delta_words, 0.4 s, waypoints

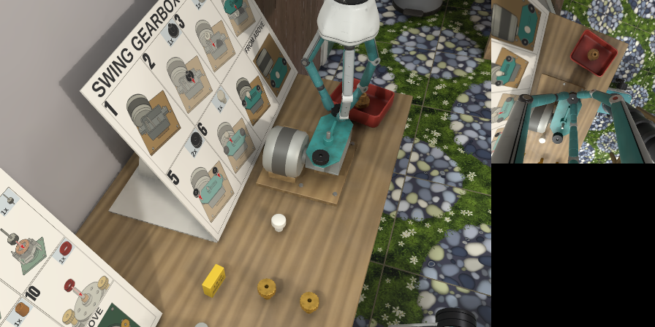R 117 560 609, 0 100 0, 85 0 -53, 18, tips 0 -16 198, 14 7 199, -12 8 199. Camera 648, -5 75 66, 100 6 0

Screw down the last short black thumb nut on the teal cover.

R left 1 up 15 near 2 ccw 2 open 5t500497500i503501500m497502500
